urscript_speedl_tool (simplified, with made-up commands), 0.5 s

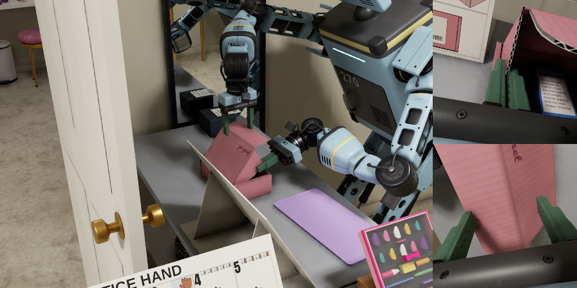R 45 688 1500, 1 100 1, -88 1 -47, 75. L 103 775 1400, -84 33 -44, -46 1 89, 2. Base. Camera 875, -2 44 90, 100 3 0

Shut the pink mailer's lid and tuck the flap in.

right: speedl(in_tool([0.001, 0.012, 0.088, 0.00, 0.00, 0.00]), a=5)
right: rq_move(83)
left: speedl(in_tool([0.000, 0.000, 0.000, 0.00, 0.00, 0.00]), a=5)
left: rq_move(254)
set_base([0.000, 0.000, 0.000])
